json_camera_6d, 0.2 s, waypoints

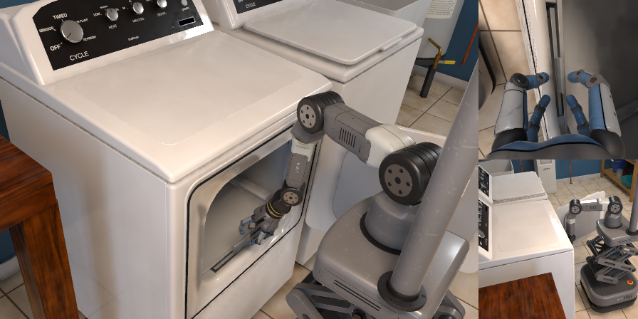R 37 229 1420, -49 63 61, -1 -70 71, 43, tips 0 -28 123, 28 0 123, 0 28 123, -28 0 123. Camera 1486, 8 -82 -57
{"arm": {"position": [0.037, 0.229, 1.420], "rotation": [-0.873, -0.341, -0.349, -0.011, -0.701, 0.714], "gripper": 0.043, "thumb": [0.000, -0.028, 0.123], "index": [0.028, 0.000, 0.123], "middle": [0.000, 0.028, 0.123], "ring": [-0.028, 0.000, 0.123]}}

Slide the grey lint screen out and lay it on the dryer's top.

{"arm": {"position": [0.029, 0.231, 1.428], "rotation": [-0.873, -0.341, -0.348, -0.011, -0.700, 0.714], "gripper": 0.043, "thumb": [0.000, -0.028, 0.123], "index": [0.028, 0.000, 0.124], "middle": [0.000, 0.028, 0.124], "ring": [-0.028, 0.000, 0.124]}}
